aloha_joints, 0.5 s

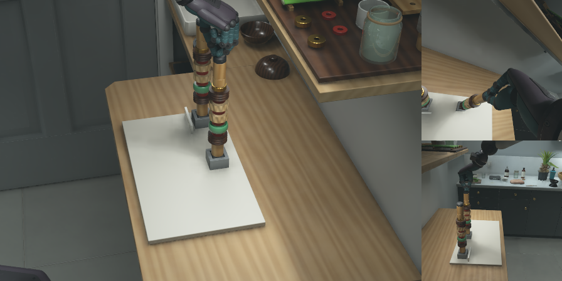R joints -13 29 2 86 -19 29 28, 647 147 316, 2 0 -100, 100 3 2, 0, tips 13 38 124, 23 44 123, 6 47 123, -10 41 63, -22 40 56. Torso joints 767. Base. Camera 815 -1091 1061, -12 78 -62, 99 15 1
[-0.234, 0.512, 0.044, 1.493, -0.339, 0.512, 0.481, 0.00, 0.013, 0.038, 0.124, 0.023, 0.044, 0.123, 0.006, 0.047, 0.123, -0.010, 0.041, 0.063, -0.022, 0.040, 0.056, 0.767, 0.000, 0.000, 0.000]

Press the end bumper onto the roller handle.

[-0.241, 0.541, 0.033, 1.509, -0.347, 0.484, 0.495, 0.00, 0.015, 0.048, 0.122, 0.023, 0.044, 0.123, 0.006, 0.046, 0.123, -0.010, 0.041, 0.063, -0.021, 0.040, 0.056, 0.766, 0.000, 0.000, 0.000]
